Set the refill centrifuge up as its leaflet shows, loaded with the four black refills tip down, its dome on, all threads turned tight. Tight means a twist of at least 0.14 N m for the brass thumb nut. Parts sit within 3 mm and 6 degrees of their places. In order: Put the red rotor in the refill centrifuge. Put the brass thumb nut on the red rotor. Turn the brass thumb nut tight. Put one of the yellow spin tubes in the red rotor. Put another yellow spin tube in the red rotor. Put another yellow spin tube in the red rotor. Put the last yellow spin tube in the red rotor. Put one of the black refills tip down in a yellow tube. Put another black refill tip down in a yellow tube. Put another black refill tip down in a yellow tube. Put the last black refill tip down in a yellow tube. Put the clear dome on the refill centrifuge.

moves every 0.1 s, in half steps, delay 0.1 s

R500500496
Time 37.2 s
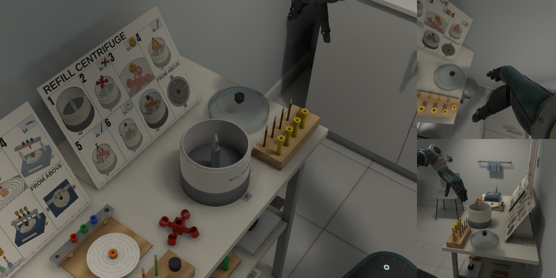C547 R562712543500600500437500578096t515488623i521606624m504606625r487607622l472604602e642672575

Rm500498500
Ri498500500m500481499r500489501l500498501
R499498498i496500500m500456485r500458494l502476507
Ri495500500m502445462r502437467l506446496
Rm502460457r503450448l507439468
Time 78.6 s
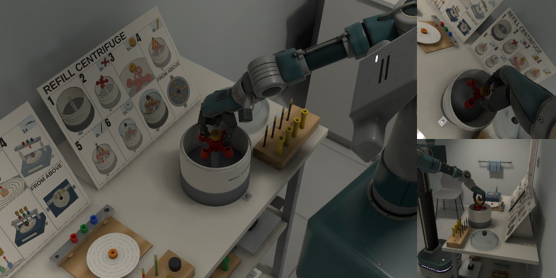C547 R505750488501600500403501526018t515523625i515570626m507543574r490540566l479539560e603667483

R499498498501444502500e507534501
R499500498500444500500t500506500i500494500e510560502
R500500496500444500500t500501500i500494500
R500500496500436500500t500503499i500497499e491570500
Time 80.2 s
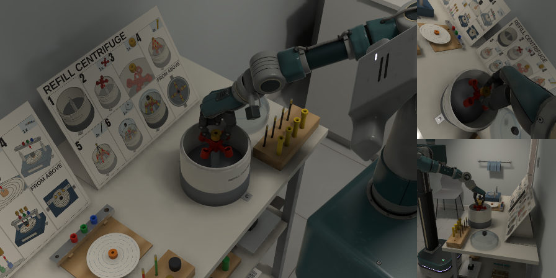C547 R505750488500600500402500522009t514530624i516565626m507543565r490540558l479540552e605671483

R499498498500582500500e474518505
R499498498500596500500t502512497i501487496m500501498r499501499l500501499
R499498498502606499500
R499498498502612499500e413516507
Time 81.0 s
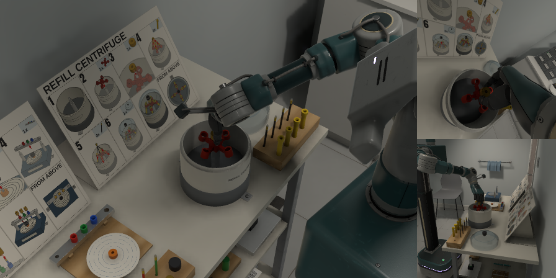C547 R505750488499600500500500600011t515529625i515564625m507545562r490543556l478541551e582679484

R503498497501570497500t500504499i500497499
R503498497499522498500t501500500i500501500r500499500
R501496497500460500500t500499500i500502500e525482506
R501498497500414500500t500499500i500502500
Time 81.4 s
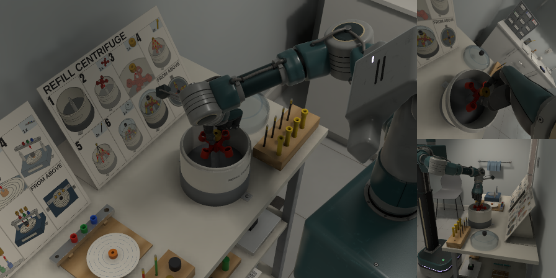C547 R505750488500600500548500588012t515527625i515565625m507545562r490543556l478541551e572683482

R499498498500390500500t499498500i500502500
R499500498500384500500t500497500i500503500e596478507
R498500496498382501500
R498498495498382501500t500497500m500500501r500500501l500500501e595478496
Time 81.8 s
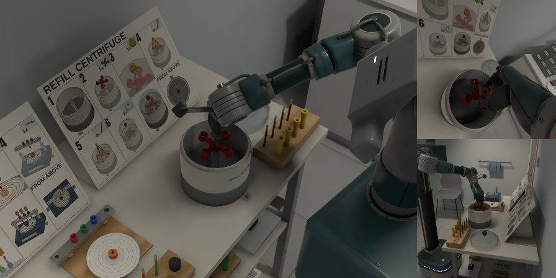C547 R505750488501600500483500599016t515525625i515567625m507545562r490542556l478541551e586678484

R498498496499388503500t500499499i500501500m500499506r500499504l500499501
R500498496499394503500m499500507r500499503l500498505
R500500496499410503500t500501500m499500506r500499506l500499504
R498498496499426503500l501498504
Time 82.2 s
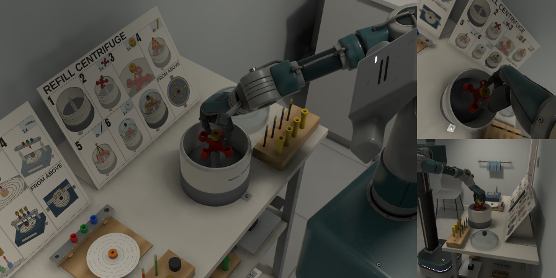C547 R505750488501600500419501558019t515523624i515569625m507544567r490541559l478540553e603674484

R499498498499438503500m500500502r500499504l501499504
R500498500501442502500t500501500m500500505r500500504l501500504e491464500
R499498498501442502500t500506500i500496500e494484501
R497496499501442502500m500500503e501528502
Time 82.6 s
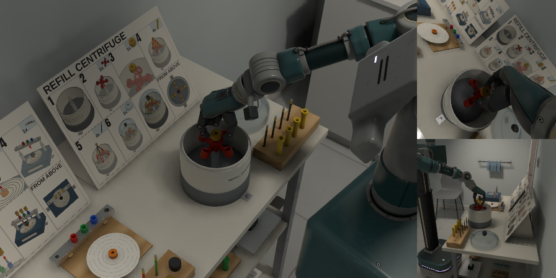C547 R505750488501600500401501515018t515524625i515570625m506544571r490540565l479539558e605670483

R500500496498440501500t500505500i500496500e504560500
R501498497500440500500t499500500i500496500
R500500496500426500500t500501499i500499500
R499500494500412500500t500506498i501494498m500500499r500500499l500500499
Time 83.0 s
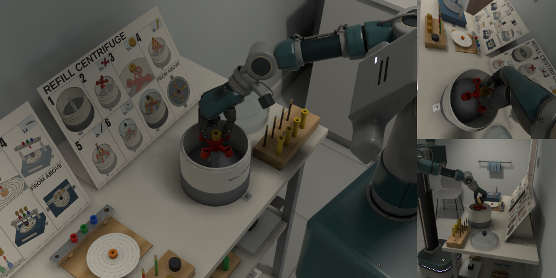C547 R505750488501600500403501474012t515528625i515567626m506544574r490541566l479539560e604676483

R499500494t501511497i502490497m500500497r500500497l500500497
R498498496501516502500t501513497i502488497
R501498497502570499500m500500497r500500497l501500497e538472496
R503496497500580500500t500514496m500500497r500500497l501501498
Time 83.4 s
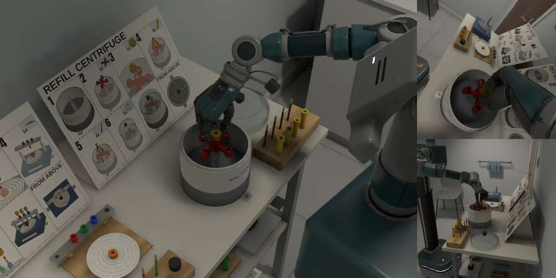C547 R505750488501600500416501446010t516529624i516564625m506544572r490541564l479539557e599681484

R499498498500570500500t501512497m500500497r500500497l501501498e522460499
R499500498501562502500m500500497r500500497l500500498
R499498498503560501500e502466499
R498498496500560500500t502512497m500500497r500500497l500500498
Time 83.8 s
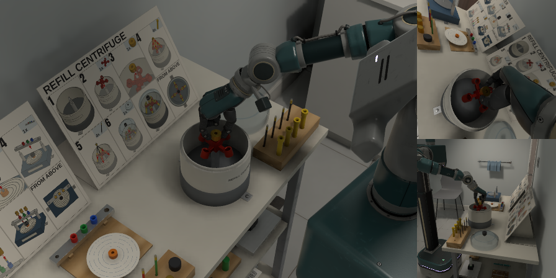C547 R505750488501600500400501494010t515530624i516565625m506544568r490540560l479540555e605673483

R498498496500558500500e494488501
R499498498500558500500m500500497r500501498l500501498
R499498498502566499500
R499498498502582499500
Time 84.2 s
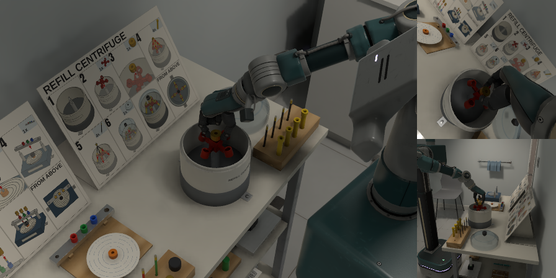C547 R505750488500600500406500533010t515530624i516565625m506544565r491541558l479540552e605670483

R499498498502596499500m500501498r499501499l500501499e453520508
R499498498500608500500
R499498498502614499500e410518506
R500498500502616499500r500501499
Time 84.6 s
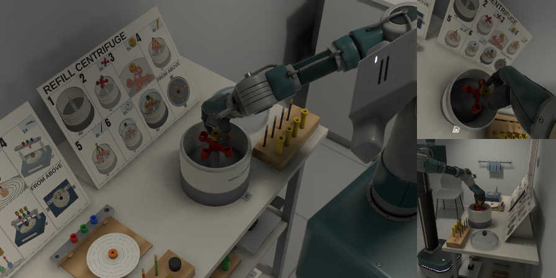C547 R505750488500600500444500583010t515530624i516565625m506545563r490542557l478542551e596675484

R500498500502616499500e399518495
R502498499501618497500
R502498499501608497500t502509497i500493498
R504498498499566498500t501503499i500498499
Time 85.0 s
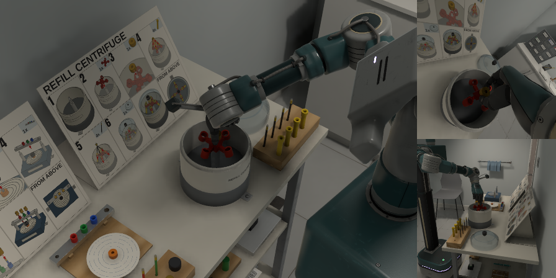C547 R505750488499600500521500598011t515529625i516564625m506545562r490543556l478542551e577679483

R504498498499514498500t500499500i500501500e490500498
R504498498499454498500i500502500
R499498498500412500500t500499500i500503500e558472511
R498500496500390500500t500499500i501503500
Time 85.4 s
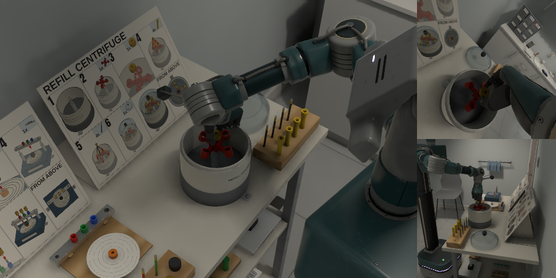C547 R505750488500600500537500593014t515526625i516565625m506545562r490543556l478542551e574681483

R498500496500384500500t500498499i501503500e596476507
R500500496498382501500i500501500
R500498496498382501500t500498500m500499502r500499502l500499501e598478497
R499498494498388501500i499500500m500499505r500498504l500498504
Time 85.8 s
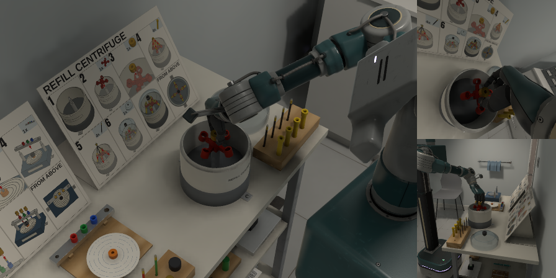C547 R505750488501600500461500592017t515524624i517569625m506545562r490543556l478542551e591676484

R498498495499396503500i499501500m500498507r500499503l500499503
R498498496499430503500m500499507r500499506l501499506e532476494
R497496499500468504500t500501500m500500506
Rr500500504l501499504
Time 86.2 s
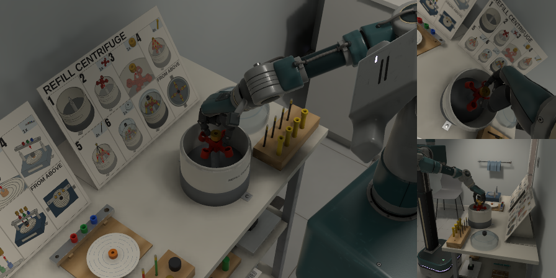C547 R505750488501600500412501548018t515523625i516569625m506543569r490541560l478540555e603671484

Rr500500502l500500502
R501500497500500500500m500500502r500500502l500500501
R501500497500492500500l500500501e496490500
R501500497499472498500e497476499
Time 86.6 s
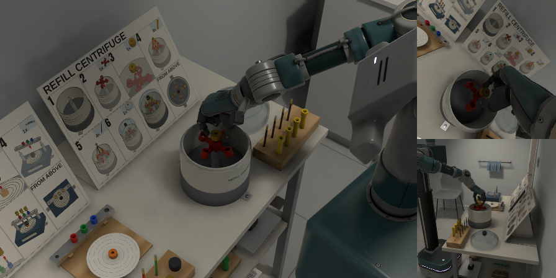C547 R505750488500600500411500545018t515524625i515570625m506543573r490540565l479539559e604670483

R501498497500456500500
R501500497500448500500
R500500500500448500500t500503500i500499500
R497498499501446502500t500505500i500496500
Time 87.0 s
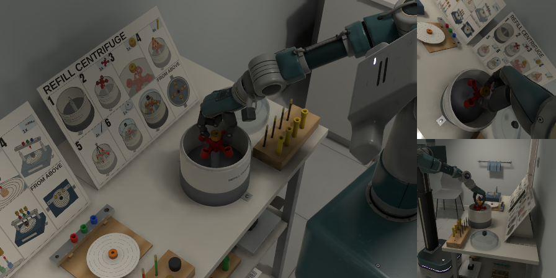C547 R505750488501600500402501520018t515524625i515570625m506543574r490540566l479539560e603666483

R499498498501444502500t500505500e510548502
R500500496500442500500t500505500i500496500
R503500497500440500500t500500499i500496500
R499500494500426500500t500502499i500498499e480576500
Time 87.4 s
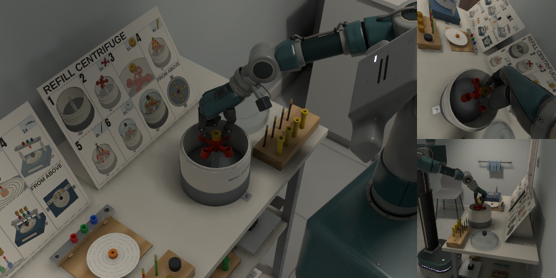C547 R505750488501600500402501482011t516529625i515567625m506543574r490540566l479539560e603672484

R500500496500412500500t500507498i501494498m500500498r500500499l500500499
R502502495498456501500t500512497i501490497m500500497r500500497l501500497
R499498498501532502500t501512497i502488497m500500497
R501498497502576499500t500512497m500500497r500500497l501501497e539460498
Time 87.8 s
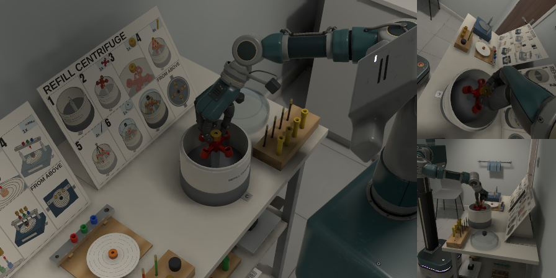C547 R505750488500600500420500440010t516530624i515565625m507543573r490540565l479539558e598683484

R501496497502576499500m500500497r500500497l501500498e524438500
R499498498500564500500m500500497l500500498
R499498498501560502500t502511497m500500497r500500497l500500498
R499498498501558502500e493446499
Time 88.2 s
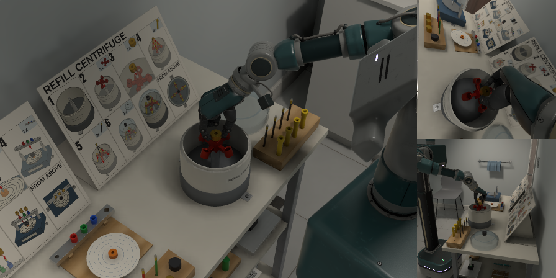C547 R505750488501600500401501485009t515530624i516566625m507543569r490540561l479540555e604674483

R501498497502556499500m500500497r500501497l500501498
R499498498501556497500
R498498496500558500500m500500497l500501498
R499498498500566500500m500501498r499501498
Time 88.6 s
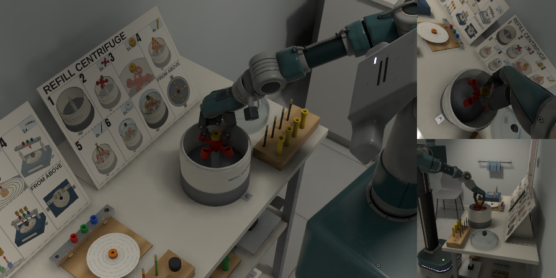C547 R505750488501600500403501524009t515530624i516565625m507543565r490541558l479540553e603667483

R499498498500582500500
R499498498502596499500e455524507
R499498498503606501500t502512497m500501499r500502499l500501499
R499498498502612499500e412516505
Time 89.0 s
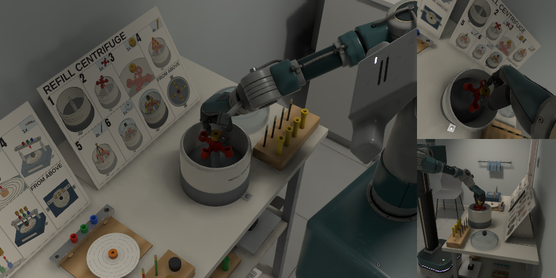C547 R505750488501600499430501571010t516530624i516565625m507544563r490542556l478541551e599672484

R500498500502616499500
R500498500501618497500e399516495
R500498500501618497500i500491497
R500500500501606497500t501510497i500494498e415522486
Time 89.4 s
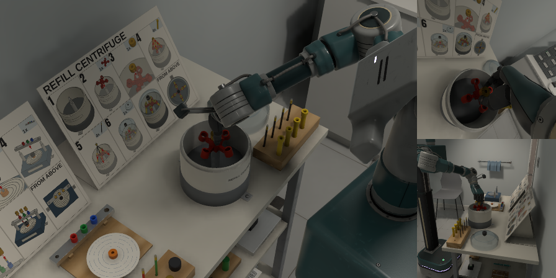C547 R505750488499600500501500600011t516529625i516564625m507545563r490543555l478542551e581676484

R502500499501566497500t500503499i500499500
R502498499500516500500t501500500i501501500
R502498499500456500500t501499500i501502500
R502498499500410500500t501499500i500502500e562476511
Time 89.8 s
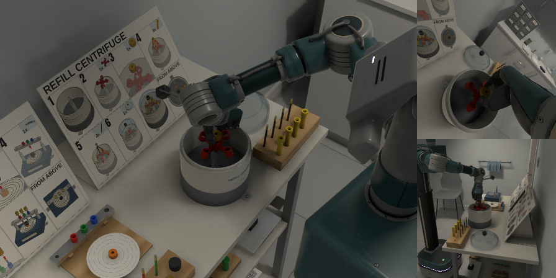C547 R505750488500600500547500588013t515527625i516565625m507545562r490543555l478542551e571679482

R501498497499388498500t501499500i500503501
R500498496497384499500i500501500e596478507
R500498496498382501500
R498498496498384501500e597480496
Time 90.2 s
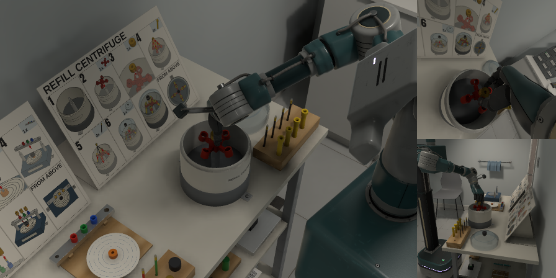C547 R505750488501600500481500598016t516525625i516567625m507545562r490543555l478542551e586674484

R500500496498388501500
R498500495499394503500t499498500i499501501m500499504r500498504l500498503e551468492
R500500496499412503500t499499500i499502501m500498507
R499496498499432503500m500499507r500499503
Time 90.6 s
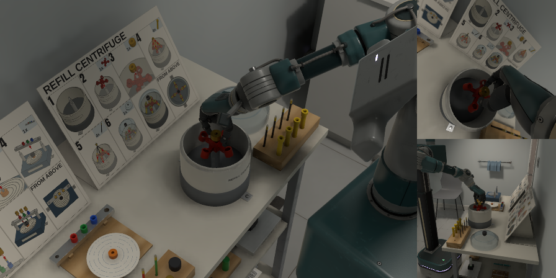C547 R505750488502600500418501557017t516525625i516568625m507545563r490543556l478541551e601670484

R499498498499444503500i500501500m500500506r500498503l501498503
R499498498499448503500m500500504r500498504l501498503
R499498498501448502500t500507500i500494500m499500504r500499506l501500505e500508500
R499498498501446502500i500495500e507538501
